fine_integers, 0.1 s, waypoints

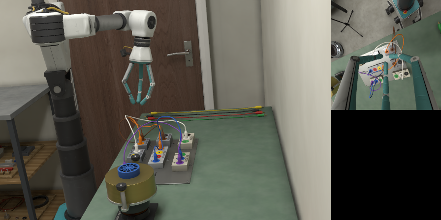R 369 -365 186, -19 -10 -98, 87 45 -21, 22, tips 0 -17 200, 15 9 199, -15 9 200. Base. Camera 517 -1955 664, -3 95 -31, 99 0 -11
36932,-36545,18587,-15622,-25816,2759,2184,0,-1697,19950,1514,892,19931,-1491,899,19958,0,0,0

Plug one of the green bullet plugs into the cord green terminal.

39200,-27562,16126,-16821,-22754,5229,2214,0,-1732,19896,1535,901,19949,-1478,903,19963,-3,-1,-4
